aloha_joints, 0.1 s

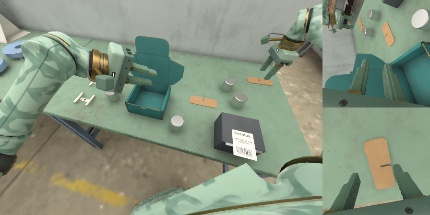R joints 70 76 -46 62 -144 121 64, 459 -650 59, -2 1 -100, 84 -54 -2, 58. L joints 73 19 -51 111 104 -77 -81, 462 -89 186, 0 -87 -49, -1 49 -87, 24. Torso joints 218. Base. Head -20 54. Camera 188 -25 421, 55 -20 -81, -34 -94 0
[1.276, 0.335, -0.892, 1.942, 1.818, -1.335, -1.414, 0.22, 1.230, 1.323, -0.801, 1.088, -2.507, 2.109, 1.121, 0.52, 0.218, 0.000, 0.000, 0.000, -0.348, 0.944]

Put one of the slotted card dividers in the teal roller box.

[1.276, 0.335, -0.892, 1.943, 1.818, -1.335, -1.414, 0.22, 1.176, 1.286, -0.786, 1.061, -2.479, 2.031, 1.159, 0.51, 0.218, 0.000, 0.000, 0.000, -0.347, 0.944]
